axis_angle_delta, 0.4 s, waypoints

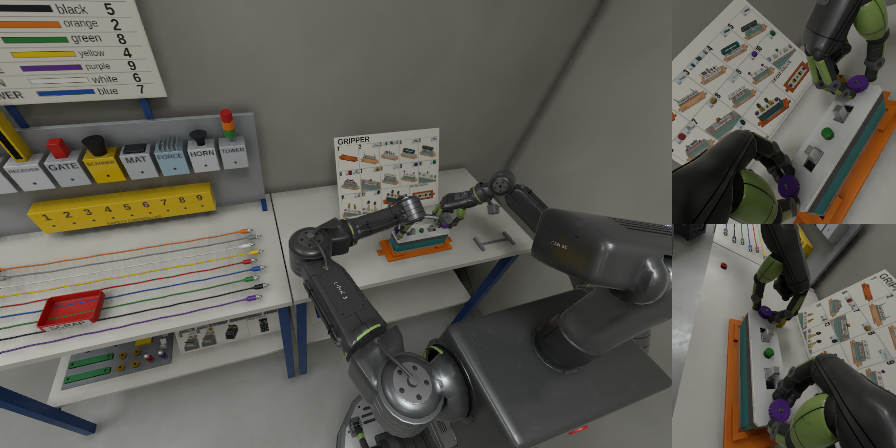R 516 -220 96, -2 -1 -100, 56 83 -2, 19, tips 16 29 124, 24 63 125, 5 63 125, -10 40 58, -21 39 53. L 518 -48 96, 0 0 -100, -91 41 0, 20, tips 14 -29 124, 24 -64 125, 6 -64 125, -10 -40 58, -21 -40 53. Base. Camera -40 387 815, 65 -24 -72, -29 -96 7

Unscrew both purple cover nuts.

right position: 0.1 0.0 -0.1; rotation: 0.03 -0.01 1.00 42.9; gripper: 0.5; thumb: 0.0 0.5 -0.1; index: -0.1 -0.3 -0.1; middle: 0.0 -0.2 0.0; ring: 0.0 0.1 -0.1; little: 0.0 0.1 -0.1
left position: 0.1 -0.1 0.1; rotation: 0.00 -0.01 1.00 43.0; gripper: 0.5; thumb: 0.1 -0.5 -0.1; index: -0.1 0.2 -0.1; middle: 0.0 0.2 -0.1; ring: 0.0 0.0 0.0; little: 0.0 0.0 0.0
base: 0.0 0.0 0.0
